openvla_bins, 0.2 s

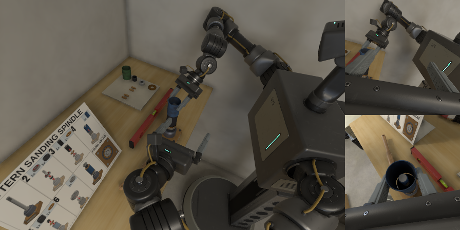R 9 -48 821, -62 76 19, -64 -63 45, 53. L 41 43 538, 49 -57 66, 87 34 -35, 110. Camera 829, 11 -65 -75

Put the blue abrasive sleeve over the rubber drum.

127 136 137 128 128 128 89 128 128 128 128 128 128 255
